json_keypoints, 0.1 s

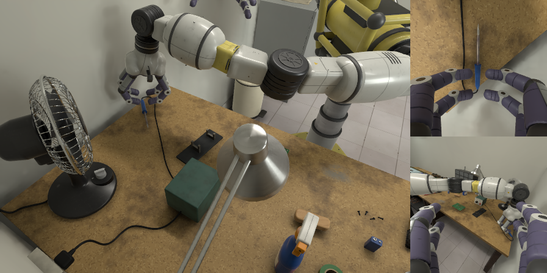R 671 -29 356, 14 96 -24, 98 -9 19, 202, tips 29 -117 235, 29 116 235, -29 116 235, -29 -116 235. L 1019 190 49, 22 -2 -98, 96 21 21, 29, tips 29 28 210, 29 -26 209, -29 -26 209, -29 26 209. Camera 825 1074 718, -5 -70 -72, -100 7 0
{"right": {"points": [654.7, -144.4, 384.8, 562.7, -19.1, 334.6, 779.4, -39.0, 377.2], "thumb": [29.5, -116.6, 234.7], "index": [29.5, 116.4, 234.7], "middle": [-29.5, 116.4, 234.7], "ring": [-29.5, -116.4, 234.7]}, "left": {"points": [993.3, 192.6, 165.9, 1042.5, 195.5, 53.9, 996.2, 185.3, 43.7], "thumb": [29.5, 27.7, 209.9], "index": [29.5, -26.5, 209.3], "middle": [-29.5, -26.3, 209.3], "ring": [-29.5, 26.4, 209.4]}}

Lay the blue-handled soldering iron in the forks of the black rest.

{"right": {"points": [654.4, -144.5, 384.9, 562.5, -19.0, 335.0, 779.1, -39.2, 377.7]}, "left": {"points": [1005.7, 188.0, 148.0, 1049.9, 196.0, 34.0, 1002.5, 185.6, 25.5], "thumb": [29.5, 27.8, 210.7], "index": [29.5, -28.1, 211.1], "middle": [-29.5, -28.0, 210.7], "ring": [-29.5, 28.2, 210.7]}}
